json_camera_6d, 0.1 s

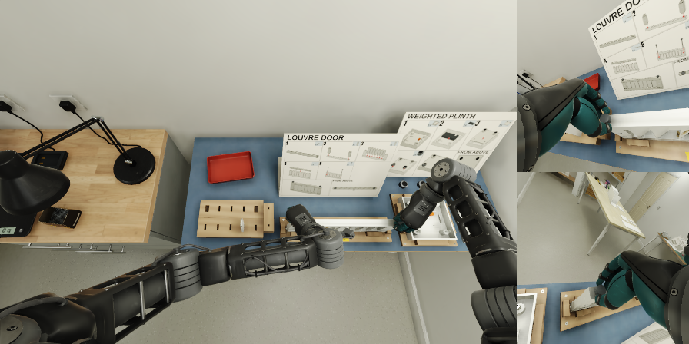R 481 167 757, 0 38 92, -58 75 -31, 16, tips 14 30 124, 24 62 125, 6 61 124, -10 43 56. L 132 166 757, 0 39 92, 45 82 -35, 17, tips 15 -29 125, 24 -61 126, 6 -61 126, -10 -42 57. Base. Head 16 67. Camera 1732, 0 -39 -92
{"right": {"position": [0.481, 0.167, 0.757], "rotation": [0.811, 0.540, -0.225, -0.584, 0.749, -0.313], "gripper": 0.016, "thumb": [0.014, 0.030, 0.124], "index": [0.024, 0.062, 0.125], "middle": [0.006, 0.061, 0.124], "ring": [-0.010, 0.043, 0.056]}, "left": {"position": [0.132, 0.166, 0.757], "rotation": [0.894, -0.410, 0.180, 0.447, 0.823, -0.351], "gripper": 0.017, "thumb": [0.015, -0.029, 0.125], "index": [0.024, -0.061, 0.126], "middle": [0.006, -0.061, 0.126], "ring": [-0.010, -0.042, 0.057]}, "base": [0.000, 0.000, 0.000], "head": [0.272, 1.170]}

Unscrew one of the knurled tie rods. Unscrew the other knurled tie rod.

{"right": {"position": [0.481, 0.160, 0.739], "rotation": [0.519, 0.789, -0.330, -0.855, 0.479, -0.198], "gripper": 0.024, "thumb": [0.014, 0.025, 0.124], "index": [0.023, 0.067, 0.125], "middle": [0.006, 0.066, 0.124], "ring": [-0.010, 0.042, 0.056]}, "left": {"position": [0.132, 0.160, 0.742], "rotation": [0.997, -0.063, 0.033, 0.071, 0.918, -0.391], "gripper": 0.025, "thumb": [0.015, -0.024, 0.125], "index": [0.024, -0.066, 0.126], "middle": [0.006, -0.066, 0.126], "ring": [-0.010, -0.043, 0.056]}, "base": [0.000, 0.000, 0.000], "head": [0.272, 1.170]}
